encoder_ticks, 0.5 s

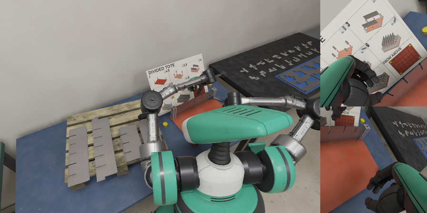R joints 148 53 -95 138 -85 106 -68, 403 -152 164, -5 2 -100, 84 -54 -6, 14, tips 15 32 124, 24 61 126, 6 61 126, -10 40 66, -21 39 60. L joints 131 6 -96 77 73 -87 85, 629 -63 155, 4 -1 -100, -97 -26 -4, 17, tips 15 -31 125, 21 -63 125, 4 -63 126, -12 -64 122, -28 -66 109. Torso joints 103. Base. Camera -154 232 858, 69 -6 -72, -10 -100 -1
3734,2650,973,3614,1078,3249,1273,14,15,32,124,24,61,126,6,61,126,-10,40,66,-21,39,60,3537,2120,959,2922,2875,1055,3021,17,15,-31,125,21,-63,125,4,-63,126,-12,-64,122,-28,-66,109,103,0,0,2048

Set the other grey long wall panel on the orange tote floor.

3732,2649,972,3612,1077,3249,1273,14,15,33,125,24,61,126,6,61,126,-10,40,66,-21,39,60,3593,2093,998,2838,2921,1014,2945,17,15,-31,125,21,-63,125,4,-63,125,-12,-64,121,-28,-66,109,103,0,0,2048
